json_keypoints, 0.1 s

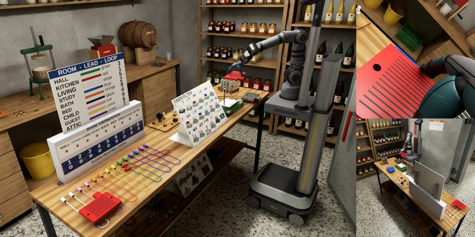R 387 233 264, 1 3 -100, 100 -2 1, 81, tips 12 -18 100, 18 93 103, 3 91 104. Base. Camera -411 1893 823, 56 -70 -44, -79 -61 -4
{"arm": {"points": [385.5, 229.2, 384.4, 336.8, 234.5, 263.8, 437.4, 232.1, 265.1], "thumb": [12.1, -18.3, 99.7], "index": [18.5, 92.8, 102.5], "middle": [2.8, 90.5, 103.9]}, "base": [0.0, 0.0, 0.000]}

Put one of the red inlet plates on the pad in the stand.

{"arm": {"points": [389.1, 229.6, 379.1, 340.3, 234.9, 258.5, 440.9, 232.5, 259.7], "thumb": [11.5, 0.3, 105.0], "index": [18.0, 81.5, 106.1], "middle": [3.3, 77.2, 105.3]}}
